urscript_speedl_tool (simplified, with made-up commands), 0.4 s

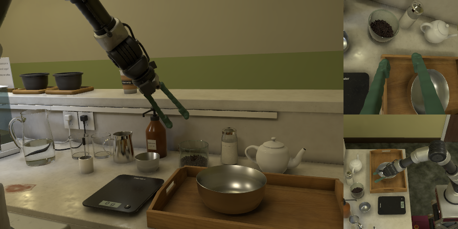R 4 211 930, 50 80 34, 86 -47 -17, 44. Camera 429, -1 21 98, 100 5 0

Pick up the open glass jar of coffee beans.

speedl(in_tool([0.022, 0.015, 0.132, 0.21, 0.10, 0.67]), a=5)
rq_move(139)
